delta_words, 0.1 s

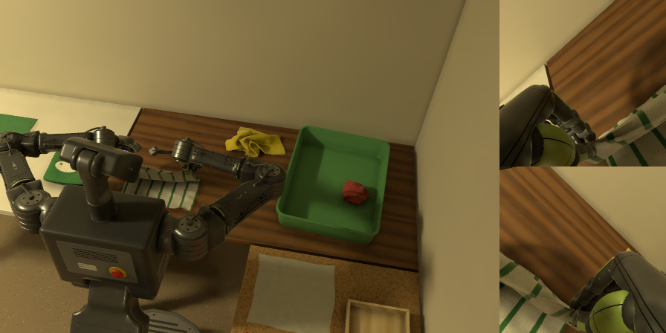R -192 1358 1277, 0 100 2, 6 -2 100, 0, tips 15 36 125, 21 49 125, 4 48 126, -13 47 121, -28 49 110. L -404 1359 1312, 0 100 0, -21 0 -98, 0, tips 14 -37 126, 21 -51 126, 3 -53 126, -13 -47 122, -28 -49 109. Base. Camera 2248, 2 72 69, 100 -2 0

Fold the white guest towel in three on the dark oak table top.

R left 4 down 14 near 30 tipaway 0t501511497i499496498m500496498r500500500l500500500 L left 4 down 15 near 30 tipaway 0 close 1t501486496i499507498m500503498r500499500l500499500
